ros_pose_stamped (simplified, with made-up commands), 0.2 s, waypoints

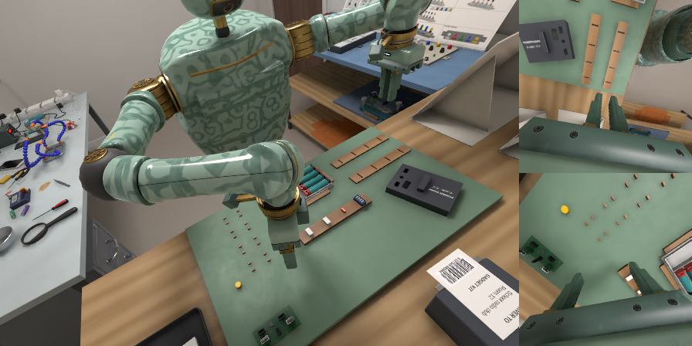R 577 -139 84, -1 0 -100, -89 46 1, 82. L 432 279 180, 0 -1 -100, -100 0 0, 14. Base. Camera 822 -239 533, -69 23 -68, 48 86 -20
right_pose: {position: {x: 0.5773, y: -0.1385, z: 0.0840}, orientation: {x: 0.522, y: -0.853, z: -0.005, w: 0.005}}
right_gripper: {position: 0.0818}
left_pose: {position: {x: 0.4321, y: 0.2794, z: 0.1798}, orientation: {x: 0.706, y: -0.708, z: 0.002, w: 0.002}}
left_gripper: {position: 0.0137}
base: {forward: 0.0000, left: 0.0000, turn_left: 0.000}

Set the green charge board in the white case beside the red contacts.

right_pose: {position: {x: 0.6055, y: -0.1628, z: 0.0838}, orientation: {x: 0.370, y: -0.929, z: -0.003, w: 0.004}}
right_gripper: {position: 0.0848}
left_pose: {position: {x: 0.4322, y: 0.2793, z: 0.1801}, orientation: {x: 0.706, y: -0.708, z: 0.002, w: 0.002}}
